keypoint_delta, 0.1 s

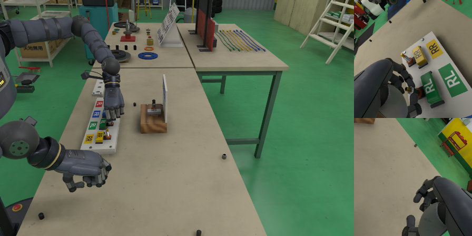R -196 497 474, 6 100 2, 87 -6 48, 15, tips 17 26 106, 17 68 108, 7 44 74, -10 40 66, -21 39 59. L -243 582 897, 1 100 -4, -20 4 98, 3, tips 17 -33 107, 20 -58 108, 7 -44 63, -10 -41 57, -22 -41 52. Base. Camera 621, 2 52 85, 100 -3 0

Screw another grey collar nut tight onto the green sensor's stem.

R500500500505500502497501497t500499501i500500500m500500500r500500500l500500500 L501500499504500495488500504t501491496i501509495m500500500r499500500l500500500 B500500500
